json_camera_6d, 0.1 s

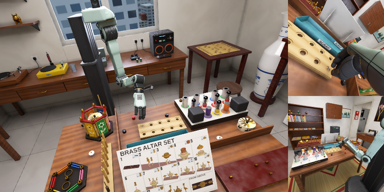R -18 143 1087, -4 91 40, 8 40 -91, 3, tips 19 45 149, 31 67 150, 8 67 150, -13 48 80. Base. Camera 818, -10 -82 -56
{"arm": {"position": [-0.018, 0.143, 1.087], "rotation": [0.996, 0.008, 0.093, 0.082, 0.404, -0.911], "gripper": 0.003, "thumb": [0.019, 0.045, 0.149], "index": [0.031, 0.067, 0.150], "middle": [0.008, 0.067, 0.150], "ring": [-0.013, 0.048, 0.080]}, "base": [0.000, 0.000, 0.000]}

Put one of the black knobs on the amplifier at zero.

{"arm": {"position": [-0.067, 0.167, 1.081], "rotation": [0.991, 0.022, 0.129, 0.111, 0.382, -0.917], "gripper": 0.003, "thumb": [0.019, 0.045, 0.149], "index": [0.031, 0.067, 0.150], "middle": [0.008, 0.067, 0.150], "ring": [-0.013, 0.048, 0.080]}, "base": [0.000, 0.000, 0.000]}
